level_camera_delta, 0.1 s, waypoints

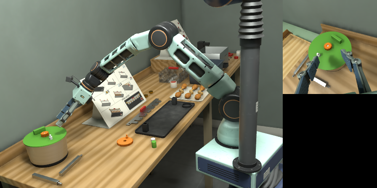R -411 532 1237, -71 69 -15, -22 -1 98, 70. Base. Camera 714, -3 34 94, 100 9 0

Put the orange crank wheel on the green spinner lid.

R570510520498496501526 B501500500
